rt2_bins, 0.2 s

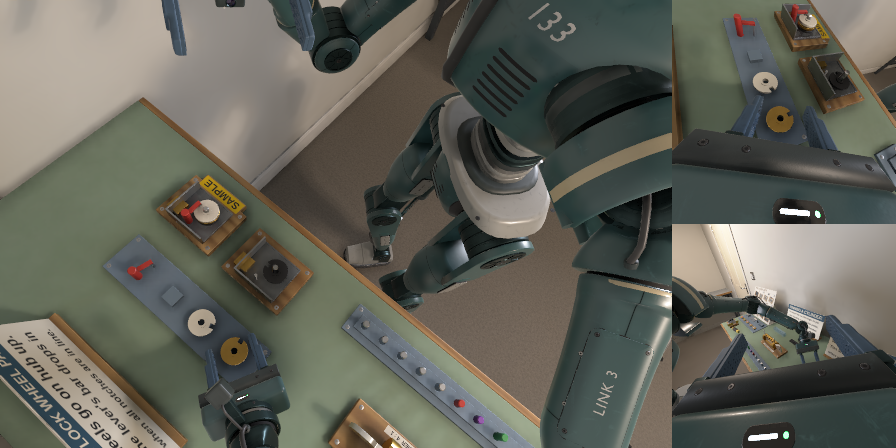R 410 26 438, -10 99 -9, 99 11 9, 110. L 476 270 57, 19 -79 -58, -97 -23 0, 57. Base. Camera 412 350 745, -17 -36 -92, -98 16 12

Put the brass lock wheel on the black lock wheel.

0 128 128 128 128 128 128 0 128 127 127 128 128 130 124 128 128 128
